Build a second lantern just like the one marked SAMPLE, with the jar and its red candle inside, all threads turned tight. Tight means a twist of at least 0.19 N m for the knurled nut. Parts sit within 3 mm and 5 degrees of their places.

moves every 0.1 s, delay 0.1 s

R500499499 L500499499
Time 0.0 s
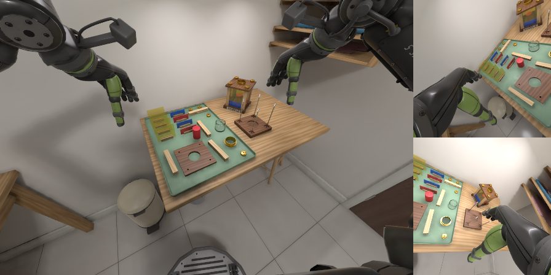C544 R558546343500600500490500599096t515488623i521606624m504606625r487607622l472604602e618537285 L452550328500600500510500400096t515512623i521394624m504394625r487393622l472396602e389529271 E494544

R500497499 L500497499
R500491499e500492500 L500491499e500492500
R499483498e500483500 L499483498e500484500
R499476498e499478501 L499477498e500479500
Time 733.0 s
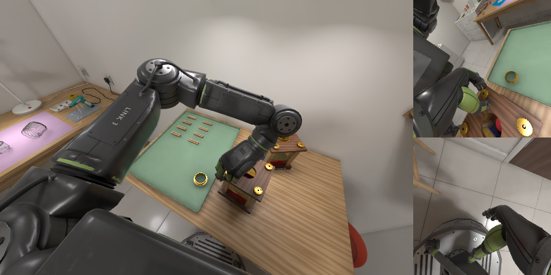C548 R571746184464576554550565443096t515488623i521606624m504606625r487607622l472604602e561619170 L523602301500600500591500542031t515476625i524430625m506430626r490460566l479461560e478540325 E519548

L497500501500475500500
L497500501500464500500e477502506
L498500501500456500500
L498499501500452500500e466499506
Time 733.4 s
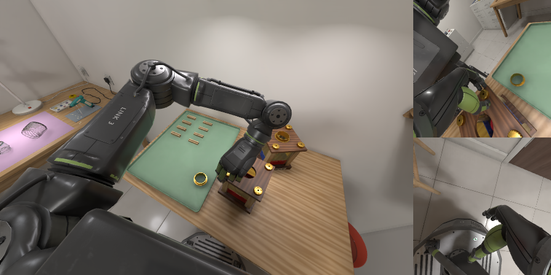C548 R571746184464576554550565443096t515488623i521606624m504606625r487607622l472604602e561619169 L523602301500600500572500569031t515476625i524430625m506430626r490460566l479461560e473541326 E519548

L498499500500451499500
L498499500500452499500e458497503
L498499499500452500500
L499499500500452500500e457493497
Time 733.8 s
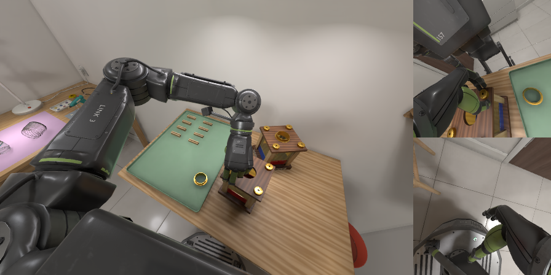C548 R571746184464576554550565443096t515488623i521606624m504606625r487607622l472604602e561619169 L522602301500600500507500600031t515476625i524430625m506430626r490460566l479461560e456540328 E519548

L499500500500452499500
L499500499500452499500e461482490
L498500499500453500500
L499499499500457500500
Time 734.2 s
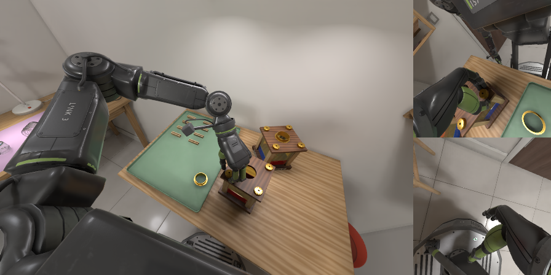C548 R571746184464576554550565443096t515488623i521606624m504606625r487607622l472604602e561619170 L523603301499600500439500579031t515476625i524430625m506430626r490460566l479461560e439536326 E519548

L500499499500461500500e492458483
L500499500501468500500
L500499500501480500500
L501499499500488500500
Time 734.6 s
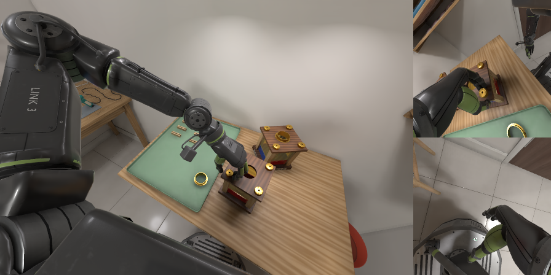C548 R571745184464576554550565443096t515488623i521606624m504606625r487607622l472604602e562619169 L522602301499600500405499532031t515476625i524430625m506430626r490460566l479461560e435519319 E519548

L500500500500491500500
L500500501500492500500
L500499501500492500500
L499499501500492500500e517477485
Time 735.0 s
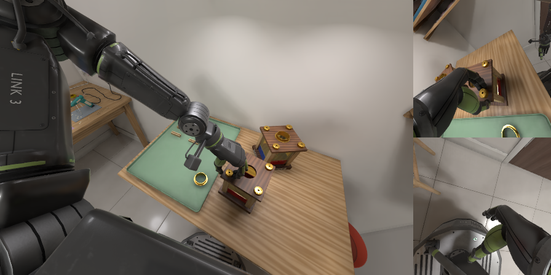C548 R571745184464576554550565443096t515488623i521606624m504606625r487607622l472604602e562619169 L523602301500600500401500517031t515476625i524430625m506430626r490460566l479461560e441508314 E519548

L499499501500492500500e515481487
L499500499500493500500e504496498
L500500499500493500500
L500500502500491500500
